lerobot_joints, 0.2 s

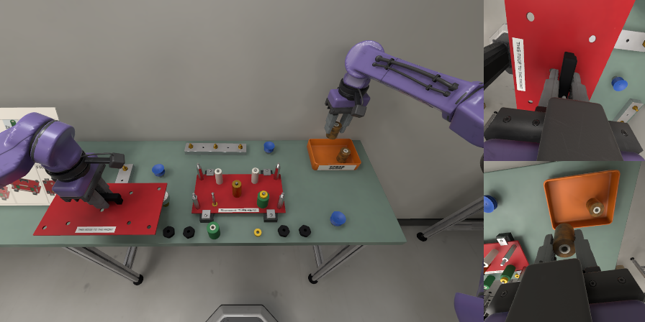R joints 110 35 60 64 -37 -98 49, 629 -285 167, -1 1 -100, 7 -100 -1, 32. L joints 139 85 43 127 59 108 -84, 392 339 152, 0 0 -100, 100 1 0, 20. Torso joints 788. Base. Head 0 52. Camera 126 0 637, 62 0 -78, 0 -100 0
{"right_j1.pos": 109.7, "right_j2.pos": 34.7, "right_j3.pos": 60.0, "right_j4.pos": 63.5, "right_j5.pos": -36.7, "right_j6.pos": -98.0, "right_j7.pos": 48.6, "right_grip.pos": 34, "left_j1.pos": 139.1, "left_j2.pos": 84.8, "left_j3.pos": 42.9, "left_j4.pos": 126.9, "left_j5.pos": 59.4, "left_j6.pos": 108.2, "left_j7.pos": -84.0, "left_grip.pos": 21, "t1.pos": 787.6, "forward.pos": 0.0, "left.pos": 0.0, "turn_left.pos": 0.0, "pan.pos": 0.0, "tilt.pos": 51.6}

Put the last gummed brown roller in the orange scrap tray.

{"right_j1.pos": 105.2, "right_j2.pos": 34.3, "right_j3.pos": 57.8, "right_j4.pos": 60.8, "right_j5.pos": -39.9, "right_j6.pos": -91.1, "right_j7.pos": 48.7, "right_grip.pos": 0, "left_j1.pos": 139.3, "left_j2.pos": 84.8, "left_j3.pos": 43.0, "left_j4.pos": 127.0, "left_j5.pos": 59.4, "left_j6.pos": 108.7, "left_j7.pos": -84.2, "left_grip.pos": 0, "t1.pos": 787.9, "forward.pos": 0.0, "left.pos": 0.0, "turn_left.pos": 0.0, "pan.pos": -0.2, "tilt.pos": 51.6}
